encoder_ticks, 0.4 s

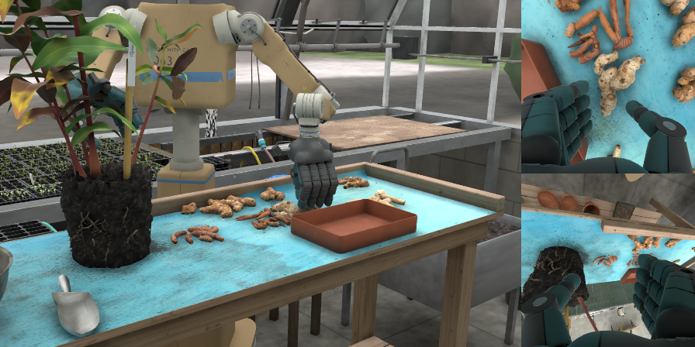R joints 37 10 96 50 -109 -112, 569 -59 255, 12 59 -80, -84 50 24, 104, tips 0 -67 181, 43 63 183, 14 63 183, -14 63 183, -43 63 183. L joints 6 45 98 -135 100 -141, 419 478 60, 1 1 -100, -85 -52 -2, 66, tips 0 47 180, 43 -44 184, 14 -44 184, -14 -44 184, -43 -44 184. Torso joints 692. Camera 2166 571 563, -96 -13 -24, -14 99 2
2473,2165,3141,2618,810,769,104,0,-67,181,43,63,183,14,63,183,-14,63,183,-43,63,183,2114,2560,3158,512,3185,439,66,0,47,180,43,-44,184,14,-44,184,-14,-44,184,-43,-44,184,692

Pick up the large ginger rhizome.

2473,2165,3141,2618,810,769,104,0,-66,181,43,64,183,14,64,183,-14,64,183,-43,64,183,2109,2551,3146,501,3172,428,66,0,47,180,43,-45,183,14,-45,183,-14,-45,183,-43,-45,183,692
